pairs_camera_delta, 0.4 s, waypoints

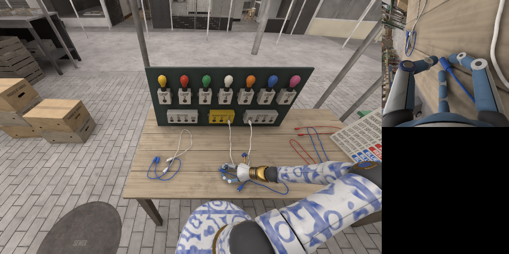R 187 246 822, -75 12 65, 49 76 42, 31, tips 0 -25 147, 22 4 145, -22 4 145. Base. Head 0 46. Camera 774, 0 -70 -72

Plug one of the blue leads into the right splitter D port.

position x=-2 y=+3 z=+5 rotation rx=-0.1 ry=+0.0 rz=+0.0 grip=-13 thumb thumb_x=+0 thumb_y=+9 thumb_z=+0 index index_x=-9 index_y=+3 index_z=+2 middle middle_x=+7 middle_y=+4 middle_z=+2 | base forward=+0 left=+0 turn_left=+0.0
